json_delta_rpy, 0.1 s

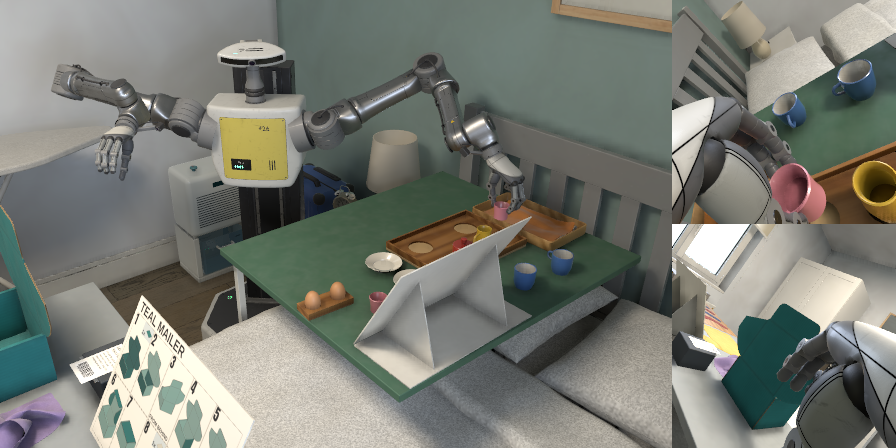R 496 -302 262, 58 -1 -81, 81 -2 58, 69, tips 12 8 134, 25 94 136, 7 93 135, -11 94 131. L 365 779 132, 0 -1 -100, -59 -81 1, 37, tips 14 -21 134, 26 -75 136, 7 -73 136, -11 -46 60. Base. Camera 2108 469 978, -88 -9 -47, -10 100 -1

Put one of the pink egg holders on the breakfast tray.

{"left": {"position": {"x": -1.0, "y": 1.0, "z": -14.6}, "grip": 0.22}}
